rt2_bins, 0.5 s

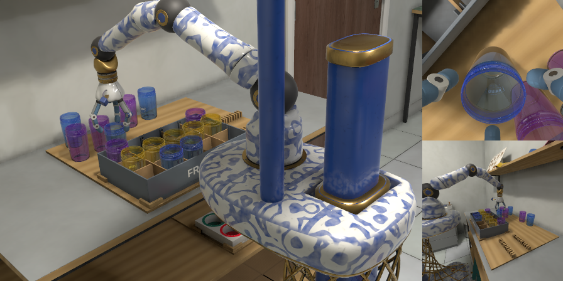R 652 78 124, 0 0 -100, 97 25 0, 77, tips 0 -46 146, 40 23 146, -40 23 146. Base. Camera -713 924 803, 66 -61 -43, -70 -72 -5

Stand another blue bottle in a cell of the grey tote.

0 128 128 119 128 128 128 171 128 135 127 120 124 127 136 124 127 128 128 128
